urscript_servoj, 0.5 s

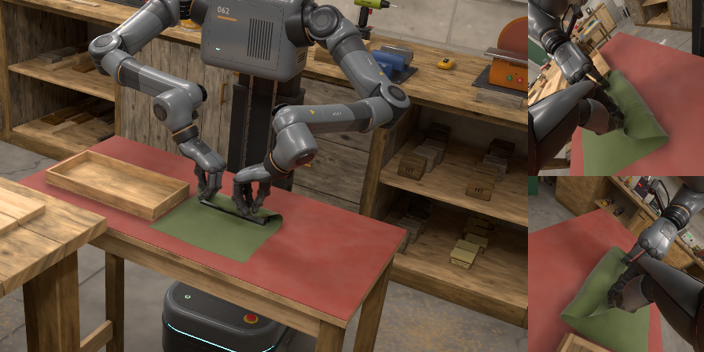R joints 57 30 -66 96 73 -55 -15, 518 104 54, -1 -1 -100, 10 99 -1, 0, tips 17 39 124, 24 51 125, 6 50 126, -13 47 121. L joints 31 56 -31 97 97 -80 -66, 530 226 53, 0 0 -100, 11 99 0, 0, tips 16 -40 124, 24 -53 125, 6 -51 126, -13 -48 121. Torso joints 686. Base. Camera 1792 703 803, -84 -30 -44, -38 92 10
servoj([0.9993, 0.5189, -1.1483, 1.6676, 1.2713, -0.9548, -0.2572]) # right
rq_move(255) # right
set_thumb([0.017, 0.039, 0.124]) # right
set_index([0.024, 0.051, 0.125]) # right
set_middle([0.006, 0.050, 0.126]) # right
set_ring([-0.013, 0.047, 0.121]) # right
servoj([0.5427, 0.9779, -0.5359, 1.6854, 1.6941, -1.3955, -1.1535]) # left
rq_move(255) # left
set_thumb([0.016, -0.040, 0.124]) # left
set_index([0.024, -0.053, 0.125]) # left
set_middle([0.006, -0.051, 0.126]) # left
set_ring([-0.013, -0.048, 0.121]) # left
set_torso([0.686])
set_base([0.000, 0.000, 0.0000])

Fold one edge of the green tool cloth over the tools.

servoj([0.9693, 0.4949, -1.1729, 1.6199, 1.2470, -0.9151, -0.2896]) # right
set_thumb([0.021, 0.069, 0.110]) # right
set_index([0.022, 0.033, 0.117]) # right
set_middle([0.006, 0.038, 0.120]) # right
servoj([0.5209, 0.9481, -0.5568, 1.6470, 1.6626, -1.3579, -1.1935]) # left
set_thumb([0.020, -0.072, 0.110]) # left
set_index([0.023, -0.035, 0.117]) # left
set_middle([0.006, -0.039, 0.120]) # left
set_base([0.000, 0.000, 0.0003])
